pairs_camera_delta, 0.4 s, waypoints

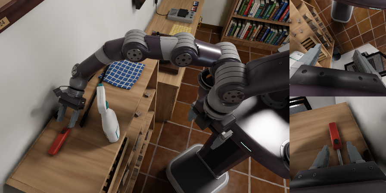R -339 108 764, -35 93 12, -91 -37 20, 52. L 178 102 536, 1 58 81, 53 69 -50, 94. Camera 1032, -1 -58 -82

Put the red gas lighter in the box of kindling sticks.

R: position x=-11 y=+43 z=+3 rotation rx=-1.1 ry=-0.8 rz=+0.0 | L: position x=+0 y=+0 z=+0 rotation rx=+0.0 ry=-0.1 rz=+0.0
